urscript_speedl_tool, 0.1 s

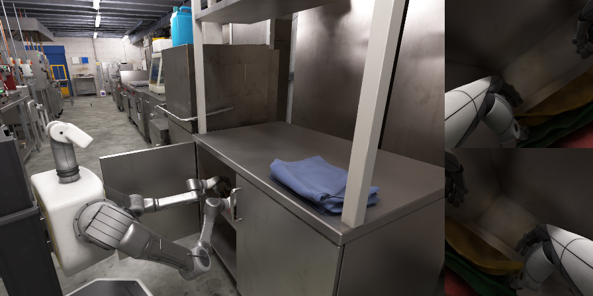R 110 762 1223, 58 73 36, 62 -68 38, 49, tips 13 18 134, 25 83 136, 6 83 135, -12 84 131. L 7 761 1411, 60 73 32, -64 68 -35, 48, tips 13 -19 134, 25 -83 136, 7 -83 136, -11 -84 131. Base. Camera 1280, -1 32 95, 100 2 0

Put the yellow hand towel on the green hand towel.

speedl(in_tool([0.002, -0.029, -0.031, 0.00, 0.00, 0.00]), a=5) # right
rq_move(135) # right
set_thumb([0.000, 0.000, 0.000]) # right
set_index([0.000, 0.000, 0.000]) # right
set_middle([0.000, 0.000, 0.000]) # right
set_ring([0.000, 0.000, 0.000]) # right
speedl(in_tool([0.002, 0.034, -0.033, -0.06, -0.05, -0.01]), a=5) # left
rq_move(136) # left
set_thumb([0.000, 0.000, 0.000]) # left
set_index([0.000, 0.000, 0.000]) # left
set_middle([0.000, 0.000, 0.000]) # left
set_ring([0.000, 0.000, 0.000]) # left
set_base([0.000, 0.000, 0.00])
